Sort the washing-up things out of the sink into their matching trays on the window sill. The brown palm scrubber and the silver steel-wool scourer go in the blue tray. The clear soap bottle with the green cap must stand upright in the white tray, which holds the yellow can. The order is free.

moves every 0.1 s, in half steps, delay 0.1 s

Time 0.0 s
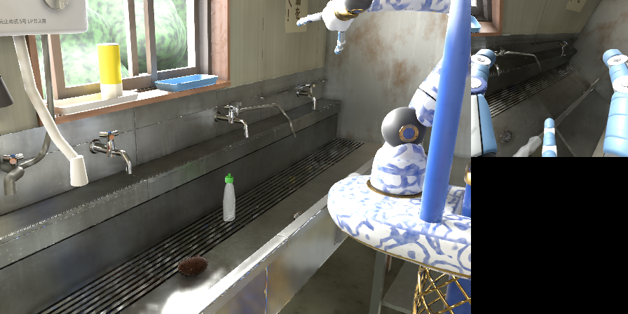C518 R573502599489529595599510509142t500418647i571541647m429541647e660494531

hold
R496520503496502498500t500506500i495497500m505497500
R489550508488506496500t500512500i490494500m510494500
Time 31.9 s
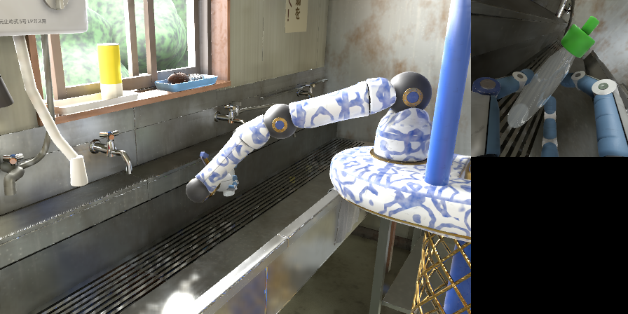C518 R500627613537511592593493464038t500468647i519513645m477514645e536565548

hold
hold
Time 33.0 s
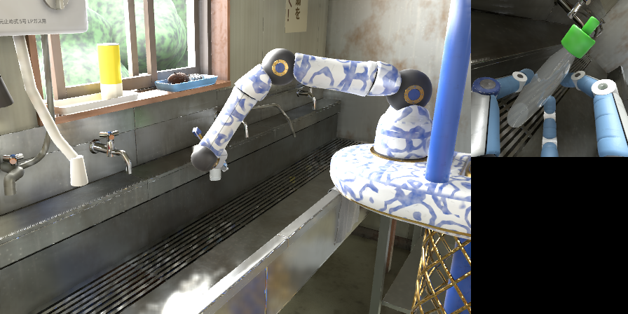C518 R486604601504528596600492498038t500468647i519513645m477514645e535519543

R460422459494464504500
R460422459496464503500
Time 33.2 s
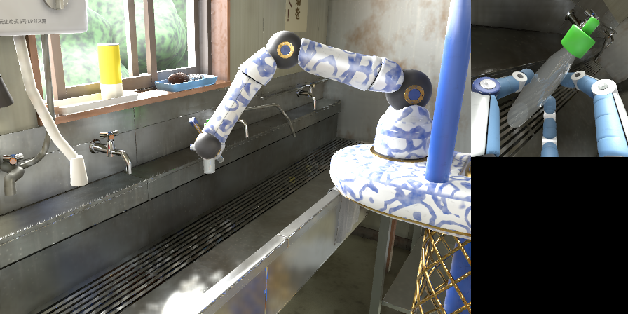C518 R481595596490531595599493512038t500468647i519513645m477514645e539509541

R460424459501466503500
R458424458503466504500
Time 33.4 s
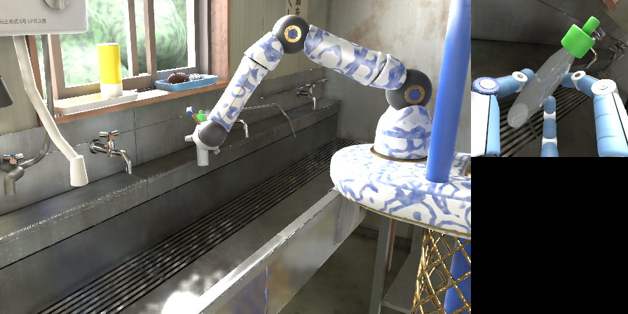C518 R476587592477532592596495526038t500468647i519513645m477514645e542502539

R458422460504464505500
R458422460506464505500
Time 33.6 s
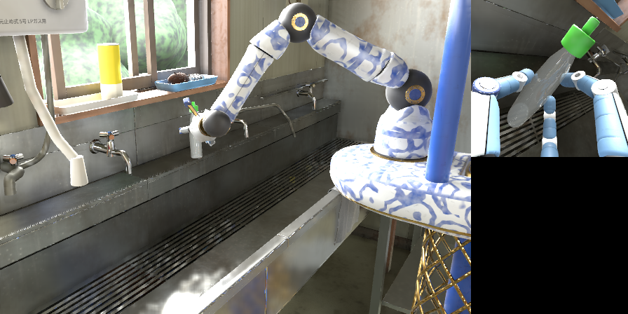C518 R471579587464530588592496539038t500468647i519513645m477514645e546495538

R456422459507466504500
R452422457509466505500
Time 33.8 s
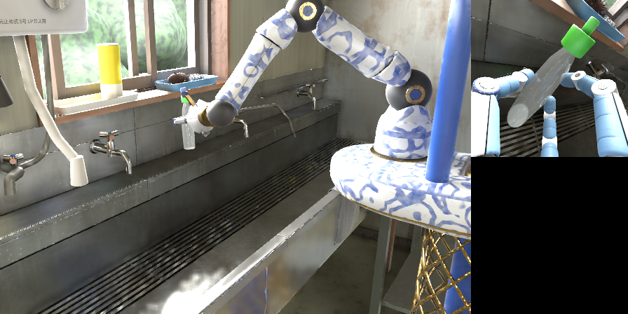C518 R466570582452527583586496551038t500468647i519513645m477514645e550490537

R450422456509464505500
R450422456509464505500
